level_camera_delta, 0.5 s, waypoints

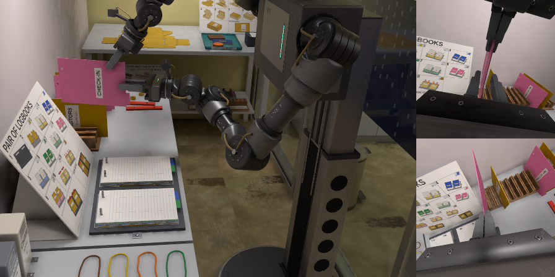R -277 458 1362, -57 82 3, 6 0 100, 1. L -238 522 1361, -100 0 6, 6 0 100, 23. Base. Camera 1616, 2 46 89, 100 -5 0

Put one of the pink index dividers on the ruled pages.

R500500500500500500499 L493500501500501500477 B500500500
